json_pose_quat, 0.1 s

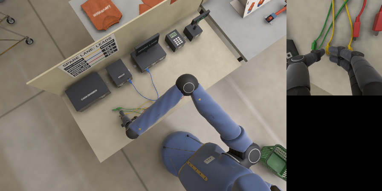R 766 181 25, 42 2 -91, -88 27 -40, 12, tips 0 -40 177, 15 -8 164, -15 -4 167. Base. Camera 633 99 1339, 12 -12 -99, -69 -72 1
{"arm": {"position": [0.766, 0.181, 0.025], "rotation": [0.175, -0.590, 0.778, -0.122], "gripper": 0.012, "thumb": [0.000, -0.040, 0.177], "index": [0.015, -0.008, 0.164], "middle": [-0.015, -0.004, 0.167]}, "base": [0.000, 0.000, 0.000]}

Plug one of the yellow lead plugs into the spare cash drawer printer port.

{"arm": {"position": [0.768, 0.183, 0.024], "rotation": [0.175, -0.589, 0.780, -0.122], "middle": [-0.015, -0.004, 0.168]}}
